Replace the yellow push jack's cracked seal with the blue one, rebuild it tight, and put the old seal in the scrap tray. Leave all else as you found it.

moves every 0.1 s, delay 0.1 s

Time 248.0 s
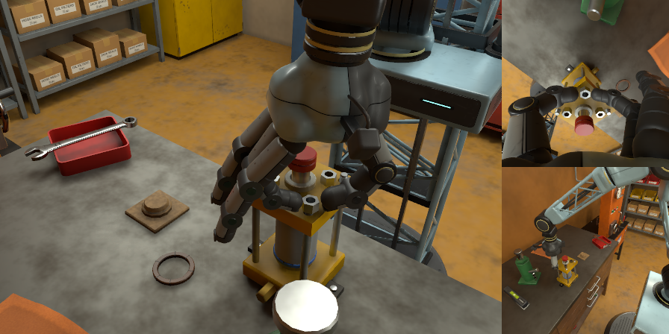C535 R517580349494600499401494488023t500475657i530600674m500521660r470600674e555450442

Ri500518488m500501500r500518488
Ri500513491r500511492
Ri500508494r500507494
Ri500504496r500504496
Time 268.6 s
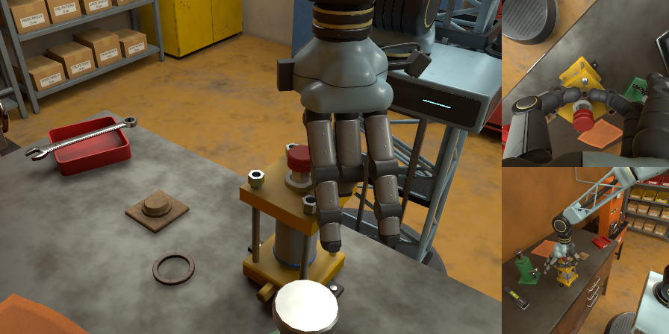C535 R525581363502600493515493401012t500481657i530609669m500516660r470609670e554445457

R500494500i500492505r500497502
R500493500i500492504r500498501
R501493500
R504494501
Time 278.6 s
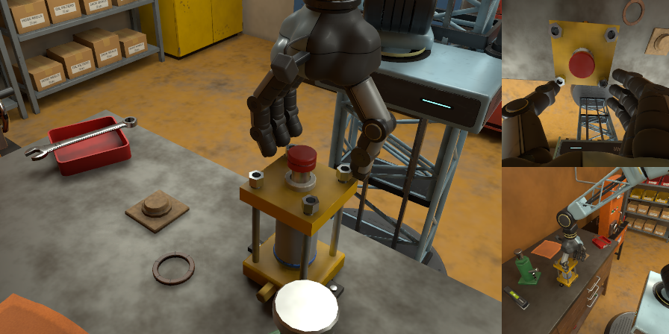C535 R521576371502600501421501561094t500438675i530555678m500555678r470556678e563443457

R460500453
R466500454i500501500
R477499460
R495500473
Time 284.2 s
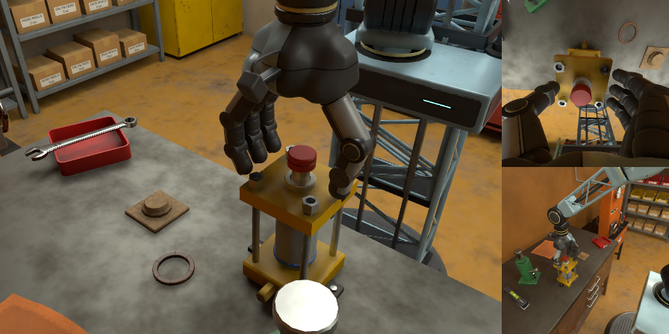C535 R512576362502600501421501562091t500441675i530555678m500555678r470556678e560447448

hold
hold
R484500482
R473499465
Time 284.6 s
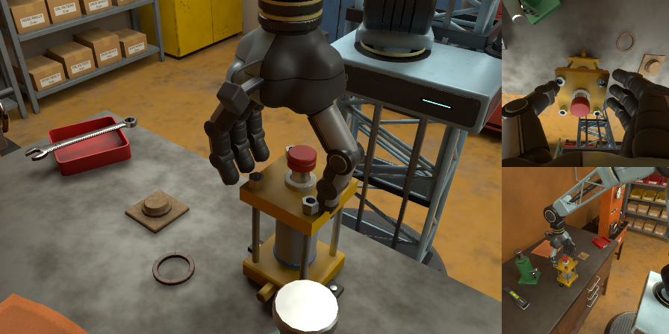C535 R510577359501600501421501562092t500441675i530555678m500555678r470556678e559448445

R476501459t500506501
R496501472t500504501
R518498501t500501500
R529499526
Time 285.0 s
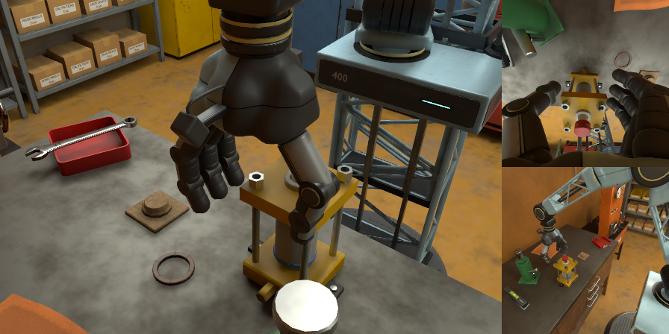C535 R503577346502600501421500562090t500443676i530555678m500555678r470556678e554454434

R534500542
R537499544r500493500
R537500543r500498500
R537500544
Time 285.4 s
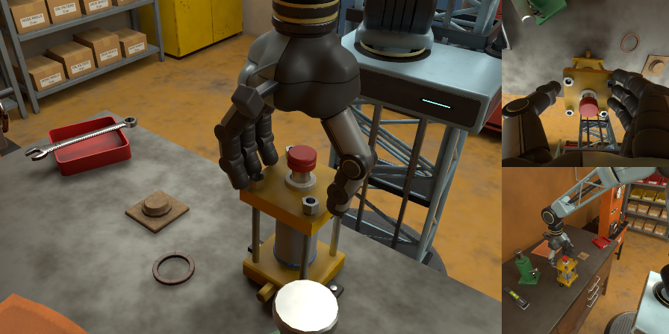C535 R515576359501600500421501561092t500443676i530560678m500558678r470556678e561447447

R538500544
R532500541
R511500526
R490500508
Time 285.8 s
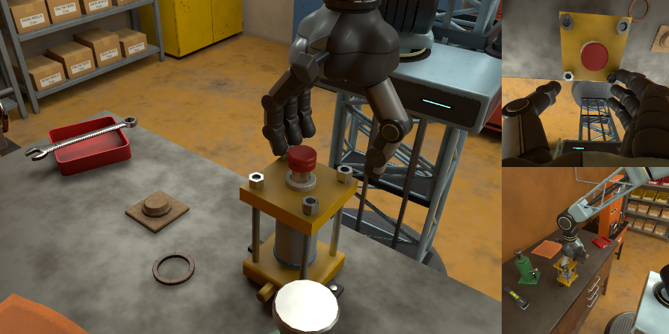C535 R528576376500600500421500561091t500443676i530562678m500557678r470556678e567442463

R470500482
R463501464
R462500454
R459500452
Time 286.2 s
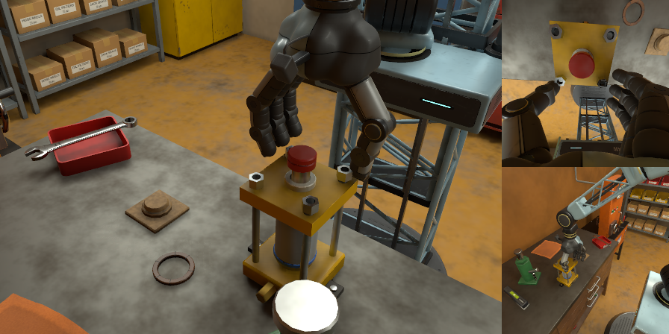C535 R521576371502600501421501561095t500437675i530555678m500556678r470556678e564443457

R460500453
R466500455
R477500460
R495501473
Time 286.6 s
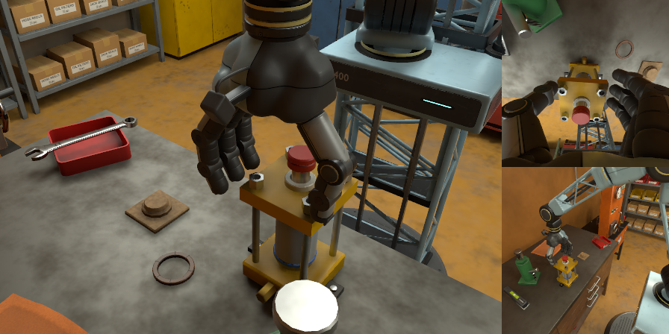C535 R506576352501600501421500561093t500440675i530555678m500555678r470556678e556451439

R517499500
R529499526
R535499543
R537499544r500493500
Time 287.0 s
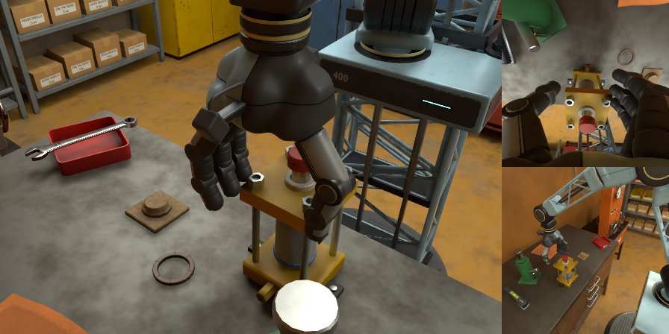C535 R508577350501600501421500561090t500442676i530555678m500555678r470561678e557452438

R537500544
R536500544r500499500
R538500544
R533500541
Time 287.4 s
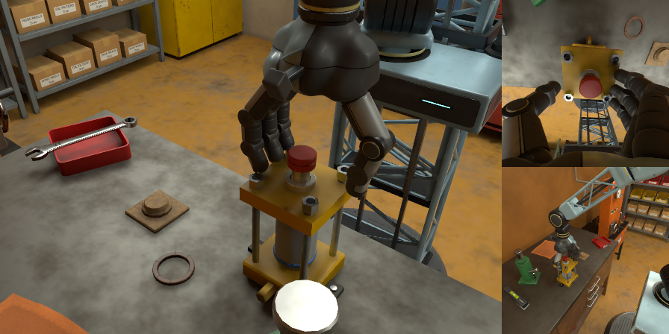C535 R522577367501600500421501561093t500442676i530556678m500558678r470558677e564444455

R512500527
R490500509
R470500482
R463501464
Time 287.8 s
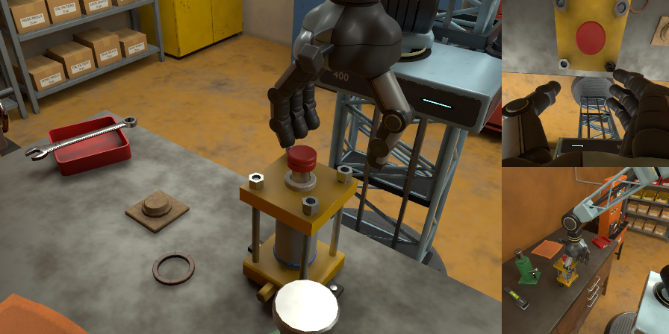C535 R527576378501600500421501562090t500442676i530556678m500556678r470555678e567441464

R462500454
R459500452
R460500453
R465500456e478519464
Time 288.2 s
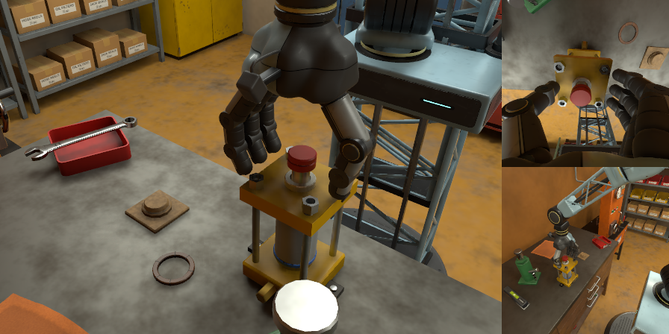C535 R512576361502600501421501562091t500441676i530555678m500555678r470555678e560447447

R475500471
R489501490
R501498500
hold
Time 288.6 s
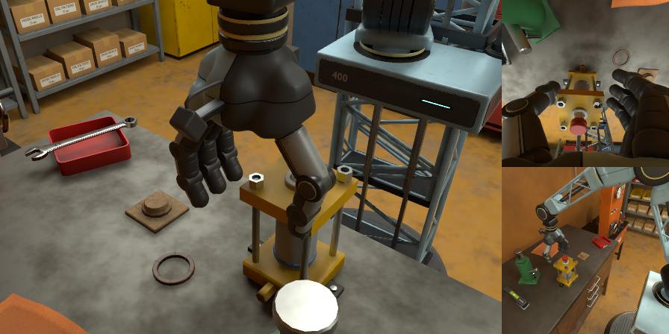C535 R502577349502600501421501562091t500442676i530555678m500555678r470555678e554453436

R499499500
R500491501500499500500
R502483501500495500500
R503480504499484500500
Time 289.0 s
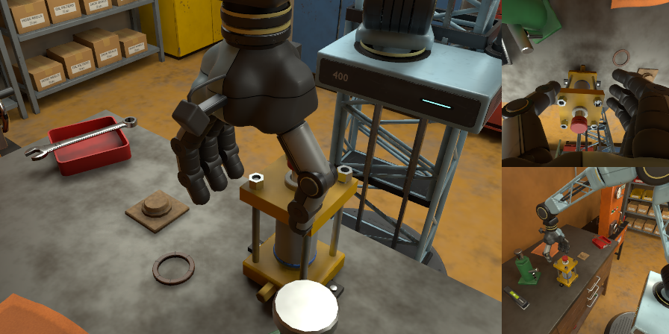C535 R502575349501600501421501561090t500442676i530555678m500555678r470555678e554452437

R505483507499471500500
R508486511500461500500
R511487513500456500500
R513488515500455500500
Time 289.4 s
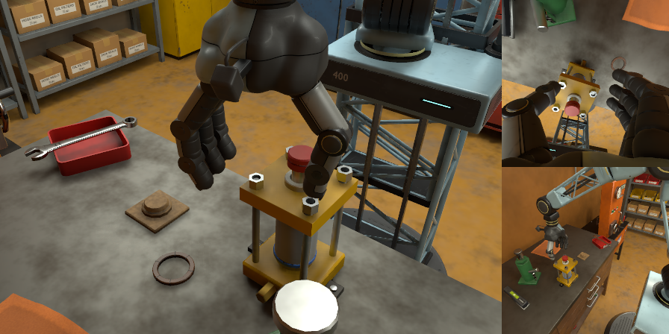C535 R505568352501600500404501530090t500442676i530555678m500555678r470555678e555449444

R514489518500454500500
R514490518500454500500
R514492518500454500500
R515493518500455500500
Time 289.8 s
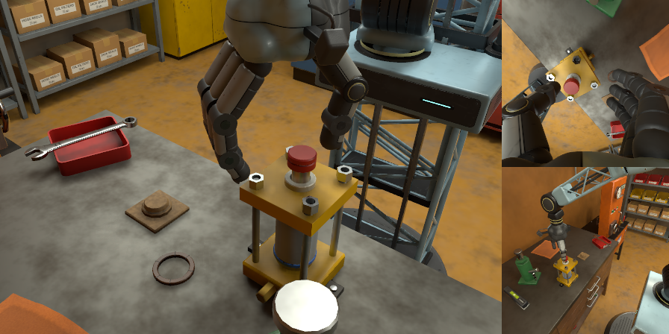C535 R510564359501600500406501465090t500442676i530555678m500555678r470555678e556446453

R515494519500455500500
R516495519500455500500
R515497519500455500500
R514499519501456500500
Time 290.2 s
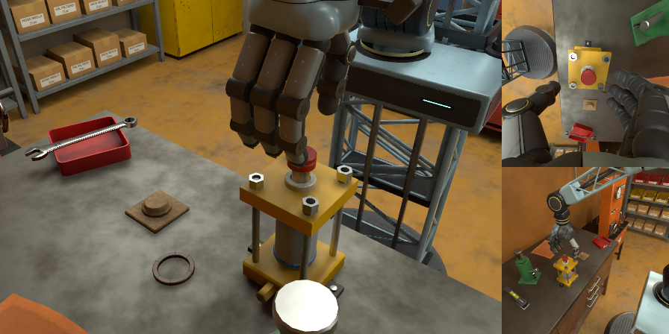C535 R516561366501600500446500416090t500442676i530555678m500555678r470555678e559443462

R514501518501456500500
R514502517500456500500
R513505516500457500500
R512509515500457500500
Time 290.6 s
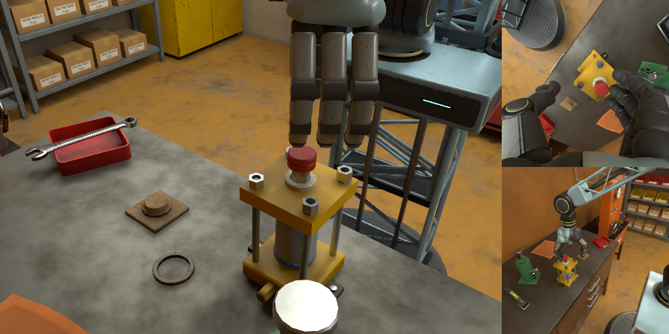C535 R522561374501600500506500400090t500442676i530555678m500555678r470555678e563441469

R511514513501458500500
R509517511500462500500
R506518508500469500500
R504515506500478500500
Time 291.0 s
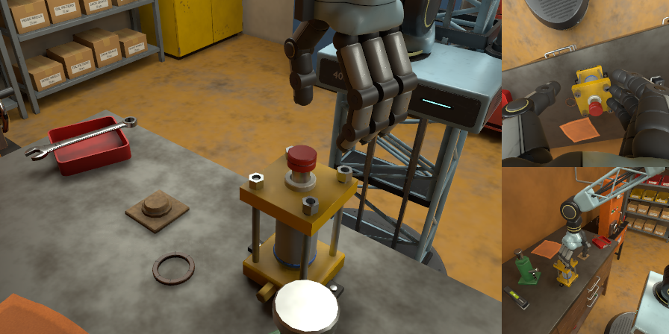C535 R527566379501600500561500421090t500442676i530555678m500555678r470555678e565440472

R502510503500486500500
R501505502500492500500
R500502500500496500500
R500501500
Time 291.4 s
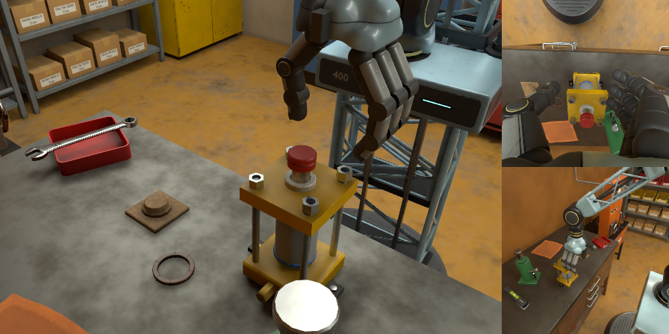C535 R528571381501600500578499437090t500442676i530555678m500555678r470555678e564440472

hold
hold
R500500500
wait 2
R500507500
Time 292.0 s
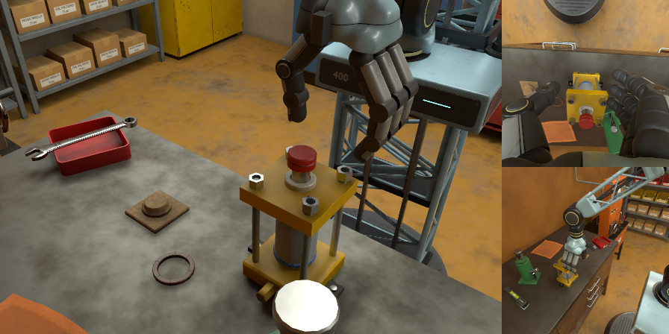C535 R528571381501600500579499438090t500442676i530555678m500555678r470555678e564440472

R499513501
R499513501
R497508498
R487504484
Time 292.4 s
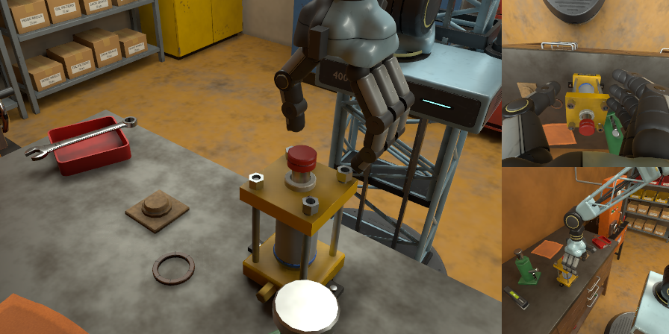C535 R528576381501600500579499438090t500442676i530555678m500555678r470555678e563441470

R474502468
R465501457
R463500457
R463499458
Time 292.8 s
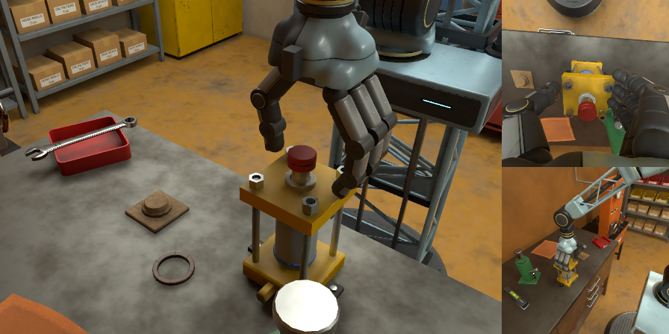C535 R518576368501600501579499439094t500442676i530555678m500559678r470556678e555444460

R463499457
R462500457
R468500460
R489500475
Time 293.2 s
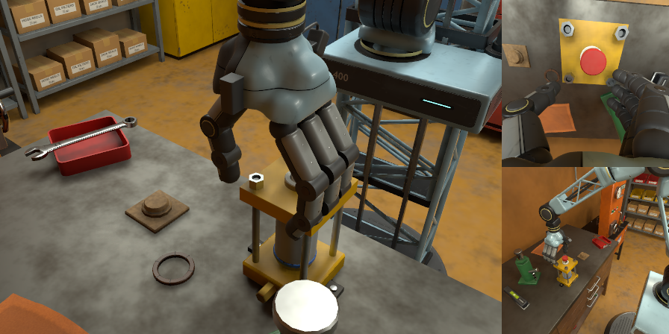C535 R505576351502600501579499439092t500442676i530560678m500557678r470556678e545451446

R511500494
R531499518
R538498536
R537499546
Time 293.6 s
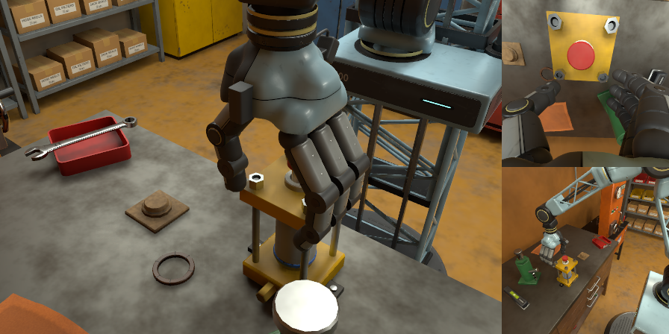C535 R510576351501600500579500438092t500441676i530555678m500556678r470555678e544452444

R541501549
R540500548
R535499546
R523501541
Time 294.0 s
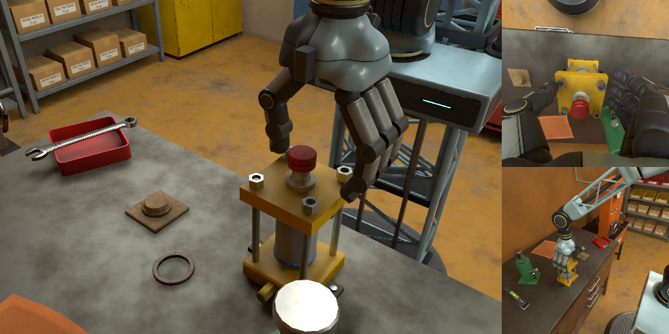C535 R524576371500600500579500439094t500438675i530555678m500555678r470555678e556444460

R504501527
R483501500
R471500474
R465500457
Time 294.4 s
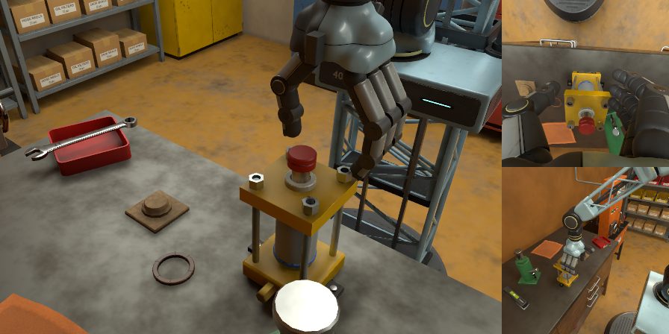C535 R525576377501600500579499439090t500442676i530555678m500555678r470561677e561441467

R463501456
R463499457
R463499457
R462500457
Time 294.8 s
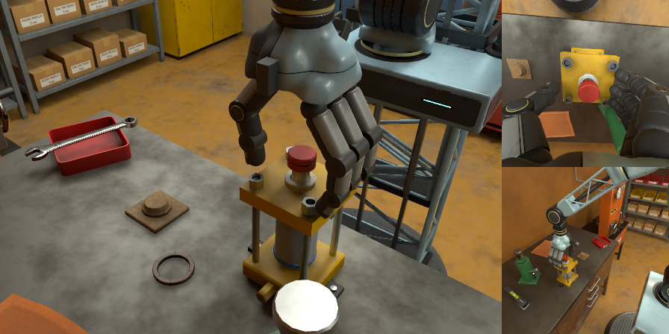C535 R512576360501600501579499439091t500442676i530557678m500556678r470559678e550447453

R467501460
R489501474
R510500492
R530499517
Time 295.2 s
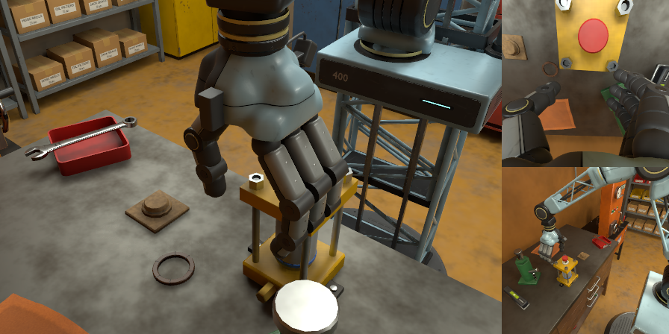C535 R503577347502600501579499438090t500442676i530556678m500556678r470555678e541454441

R537498536
R538499547
R542500549
R540500547
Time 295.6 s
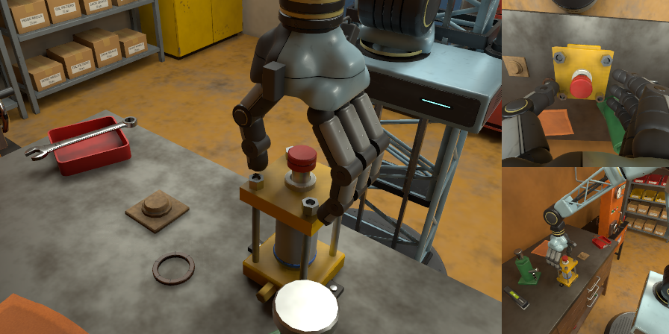C535 R517576361501600500579499438092t500441675i530555678m500555678r470555678e550447452

R534500546
R523502540
R505501527
R483500500
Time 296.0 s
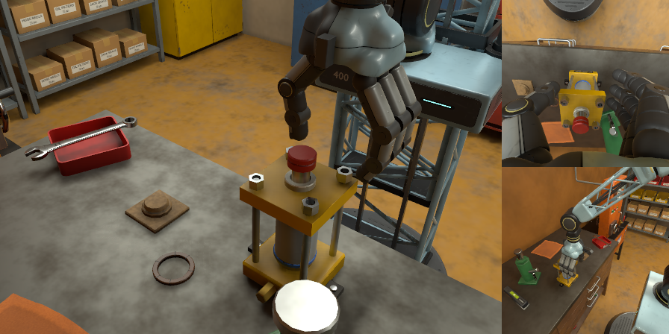C535 R529576378500600499579500438091t500442676i530555678m500555678r470555678e561441467

R471500474
R465500458
R463501456r500494501
R463500457r500498500
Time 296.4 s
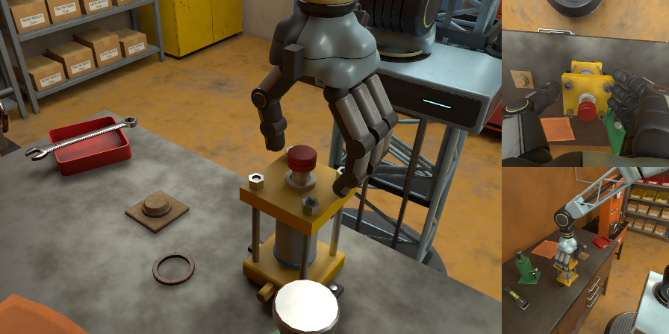C535 R518576368501600500579499439094t500442676i530555678m500559678r470556678e555444461

R463500456
R462501456
R468500460
R489500474
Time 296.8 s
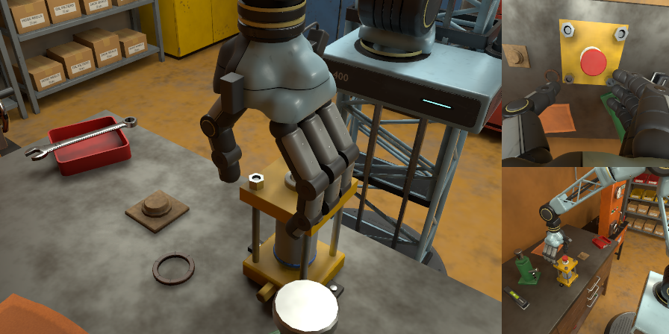C535 R505576351502600501579499439092t500442676i530560678m500557678r470555678e544451446

R510501492r500500501
R530500517
R537499536
R538498546
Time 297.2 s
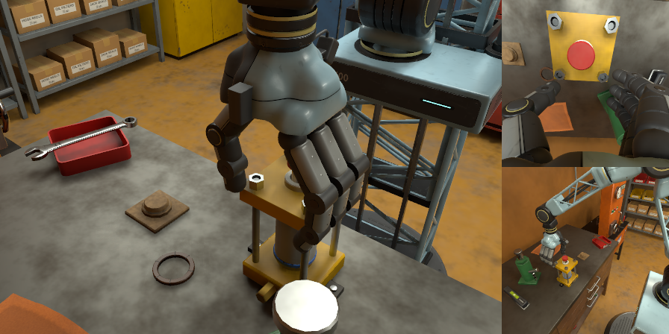C535 R510577351501600500579500438091t500441676i530555678m500556678r470556678e544452444

R541500549
R540500547
R535500546
R523501540
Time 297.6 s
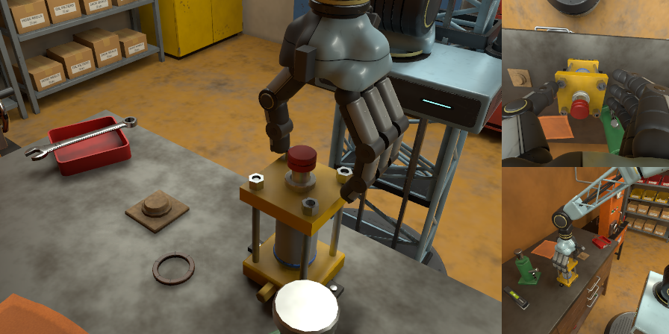C535 R524576371500600500579500439094t500438675i530555678m500555678r470555678e556444460

R504501527
R483500500
R471500474
R465500457
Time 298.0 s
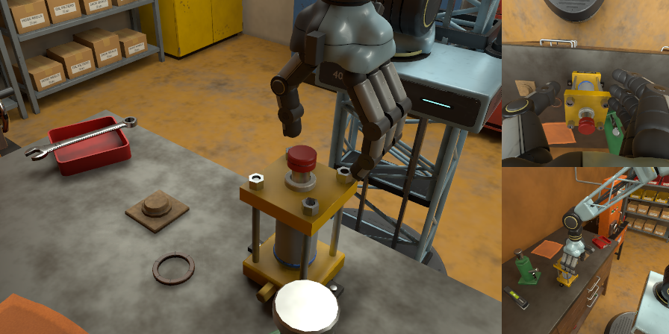C535 R525576377501600500579499439090t500442676i530555678m500555678r470561678e561441467

R463501456r500494499
R463500457e475517462
R464500457r500499500
R462501456
